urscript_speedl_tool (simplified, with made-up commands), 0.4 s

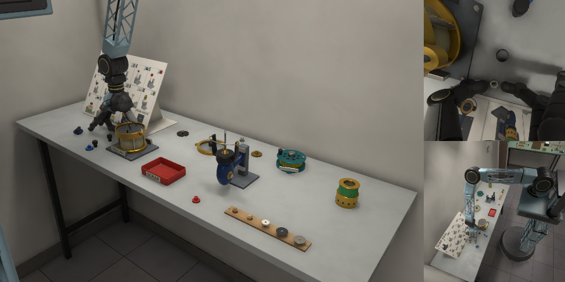R -359 610 1325, 0 100 -1, -92 0 40, 24, tips 0 -25 158, 30 124 157, 0 23 160, -30 125 157. Base. Camera 619, 0 44 90, 100 0 0

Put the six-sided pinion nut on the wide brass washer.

speedl(in_tool([0.000, 0.000, 0.000, 0.00, 0.00, 0.00]), a=5)
rq_move(230)
set_thumb([0.000, 0.013, 0.002])
set_index([0.000, 0.000, 0.000])
set_middle([0.000, -0.014, 0.000])
set_ring([0.000, 0.000, 0.000])
set_base([0.000, 0.000, 0.000])
